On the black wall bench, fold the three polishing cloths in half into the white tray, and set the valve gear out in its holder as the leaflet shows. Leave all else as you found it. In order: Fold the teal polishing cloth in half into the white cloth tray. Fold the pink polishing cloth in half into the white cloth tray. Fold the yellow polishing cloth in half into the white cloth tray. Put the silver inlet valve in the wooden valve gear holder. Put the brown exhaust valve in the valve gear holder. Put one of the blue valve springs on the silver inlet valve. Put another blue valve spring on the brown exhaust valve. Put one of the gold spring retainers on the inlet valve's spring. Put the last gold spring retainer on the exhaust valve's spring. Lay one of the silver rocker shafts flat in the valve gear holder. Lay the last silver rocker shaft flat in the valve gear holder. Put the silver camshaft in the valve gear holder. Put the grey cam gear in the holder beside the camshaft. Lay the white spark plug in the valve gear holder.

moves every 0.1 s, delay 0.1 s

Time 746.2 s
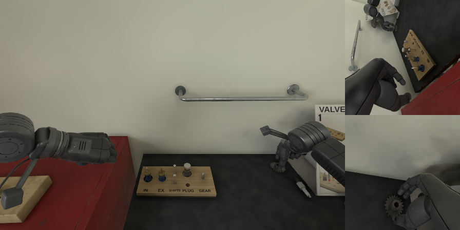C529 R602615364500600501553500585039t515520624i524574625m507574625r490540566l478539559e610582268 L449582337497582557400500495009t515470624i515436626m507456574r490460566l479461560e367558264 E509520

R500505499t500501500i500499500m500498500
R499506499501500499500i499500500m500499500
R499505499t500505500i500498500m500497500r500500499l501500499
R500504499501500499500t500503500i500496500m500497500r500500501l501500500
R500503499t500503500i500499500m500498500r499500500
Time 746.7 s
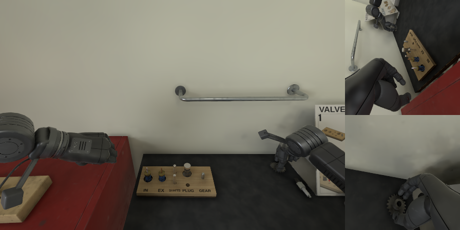C529 R602618364502600502553498585035t515523624i523573625m507572625r490540566l479539559e610584267 L449582337497582557400500495009t515470624i515436626m507456574r490460566l479461560e367558264 E509520

R500502499501500500500t500499500i500499500r500500501
R500501499t500501500m500499500e502498499
R501499499500500500500t501507499i500496500m500496499r500500498l500500499e500500501
Rt501512497i500494499m500494498r500500497l500500497
Rt501513497i499494499m500494498r500500497
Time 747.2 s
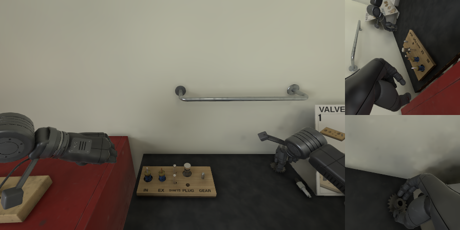C529 R602619364502600503553497585027t515527624i523570625m506568625r490540566l479539559e611584267 L449582337497582557400500495009t515470624i515436626m507456574r490460566l479461560e367558264 E509520

Rt501510498i499495499m500495499r500500497l501500497
Rt501507498r500500497
Rt500508498i500495499m499494499r500500497l501501498
Rt500497501i501501501m500501501r500500504l500500504
R500497499t500502500i500499500m500499500r500500504l500500503
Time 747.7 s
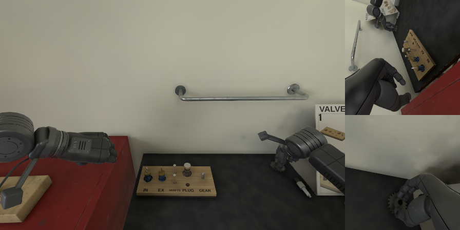C529 R602619364502600503553497585017t516533623i523566625m506565624r490540561l479540555e611584266 L449582336497582557400500495009t515470624i515436626m507456574r490460566l479461560e367558264 E509520

R500496499t501507498i499497499m500498499r500501500l499500500
R500495499t501509498m500497499r500500497l500500497
R500494499t501509498i500496499m500495499r500500497
R500493499t500508498i500495499r500500497l501501498
R500494499m500495498l501501498
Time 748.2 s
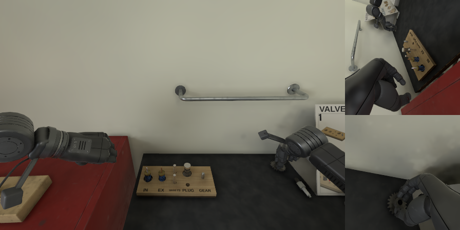C529 R602618364502600502553497585017t516533623i523566625m506565625r490540562l479539555e611584266 L449582336497582557400500495009t515470624i515436626m507456574r490460566l479461560e367558264 E509520

R500495499t500508498i499495499r500500497l500501498
Rt501509498m500495498r500501497l500500498
hold
Rl500501498
Rr499501499
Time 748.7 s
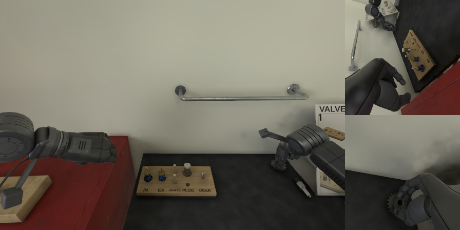C529 R602616364502600503553497585017t515533624i524565625m507564625r491541557l479540552e611583267 L449582336497582557400500495009t515470624i515436626m507456574r490460566l479461560e367558264 E509520

R499496499t500504499i500497500m500497500
R496491498r499501499
R493485497t499494503i501502501m500501502r500498510l501498509
R495488497t499496503i501499501m500498502
Rt499498502i501498501m500497501
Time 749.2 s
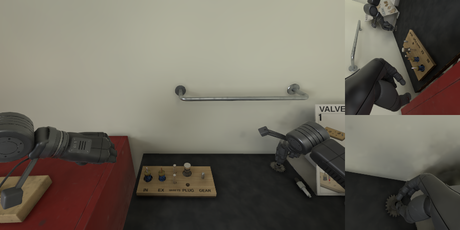C529 R601614364502600503553497585004t516541622i523560624m506559624r490541558l479541553e611583267 L449582336497582557400500495009t515470624i515436626m507456574r490460566l479461560e367558264 E509520

Rt500503500i500496500m500495500l500500502
Rt500505500i500495500m500495500
Rt500503500i500497500m500496500
Rt499493502i500509503m499493495
Rt499473503i498528503m498486479
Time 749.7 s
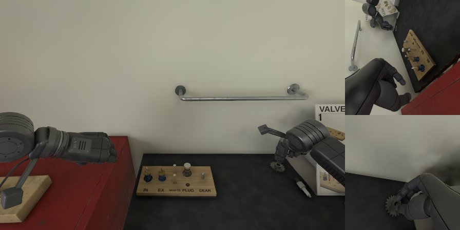C529 R600612363502600503553497585000t515542624i524556625m506553626r490540566l479539560e611582267 L449582336497582557400500495009t515470624i515436626m507456574r490460566l479461560e367558264 E509520

Rt500462502i496537501m499488461
Rt501460498i493536496m500497459
Rt501470495i494523495m501505472
Rt500483496i495511496
Rm501502497
